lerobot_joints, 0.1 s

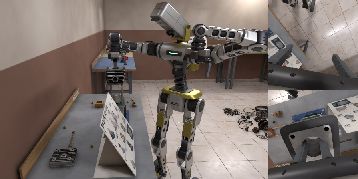R joints 100 56 -82 107 -79 103 -81, 415 -244 1129, 0 0 -100, 72 70 0, 31. L joints 144 65 -119 121 -61 98 -128, 331 269 1182, 0 0 -100, 0 100 0, 110. Torso joints 479. Base. Camera 1298 727 1431, -70 -64 -32, -68 74 0
{"right_j1.pos": 100.3, "right_j2.pos": 55.5, "right_j3.pos": -82.5, "right_j4.pos": 107.3, "right_j5.pos": -79.4, "right_j6.pos": 103.4, "right_j7.pos": -80.6, "right_grip.pos": 28, "left_j1.pos": 144.2, "left_j2.pos": 64.5, "left_j3.pos": -118.8, "left_j4.pos": 120.5, "left_j5.pos": -60.9, "left_j6.pos": 97.7, "left_j7.pos": -127.9, "left_grip.pos": 100, "t1.pos": 478.7, "forward.pos": 0.0, "left.pos": 0.0, "turn_left.pos": 0.0}

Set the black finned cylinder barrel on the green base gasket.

{"right_j1.pos": 100.4, "right_j2.pos": 55.9, "right_j3.pos": -82.0, "right_j4.pos": 108.2, "right_j5.pos": -78.8, "right_j6.pos": 103.4, "right_j7.pos": -80.6, "right_grip.pos": 33, "left_j1.pos": 144.3, "left_j2.pos": 64.9, "left_j3.pos": -118.8, "left_j4.pos": 120.8, "left_j5.pos": -61.0, "left_j6.pos": 97.7, "left_j7.pos": -127.8, "left_grip.pos": 100, "t1.pos": 479.3, "forward.pos": -0.1, "left.pos": 0.0, "turn_left.pos": 0.0}
